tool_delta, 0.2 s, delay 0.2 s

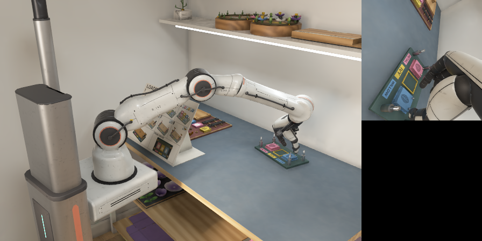R 481 726 1436, 38 91 17, -41 0 91, 33, tips 21 29 177, 22 104 178, 9 63 104, -14 57 93, -31 55 83. Base. Camera 799, 0 38 92, 100 1 0

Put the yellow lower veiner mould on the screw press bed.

R513569459509505520501t500500500i500500500m500500501r500499501l500501501 B500500500
